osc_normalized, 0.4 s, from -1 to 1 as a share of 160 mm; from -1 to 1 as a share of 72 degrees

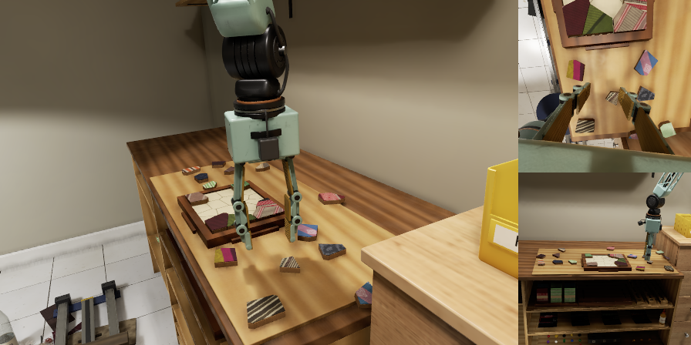R 492 402 880, 1 2 -100, 97 -23 1, 73. Base. Camera 229 -177 1230, 38 86 -33, 90 -42 -7

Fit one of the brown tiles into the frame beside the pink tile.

[-0.261, -0.477, -0.010, 0.000, 0.004, -0.063, 0.16, 0.000, 0.000, 0.000]
